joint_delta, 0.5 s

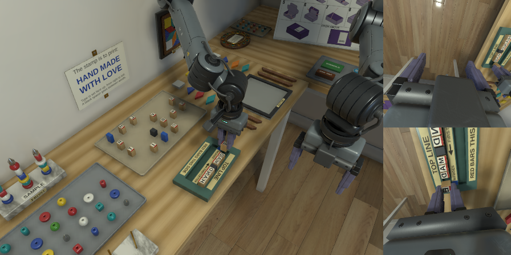R joints 12 15 -62 83 -51 -67 -74, 253 -24 72, 0 0 -100, 8 -100 0, 19. L joints -15 -9 12 115 -35 -100 21, 330 240 216, 0 0 -100, 0 -100 0, 94. Torso joints 772. Base. Camera 778 247 725, -56 -43 -71, -60 80 -1

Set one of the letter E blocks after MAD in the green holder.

R518496461458553535477492 B500500500
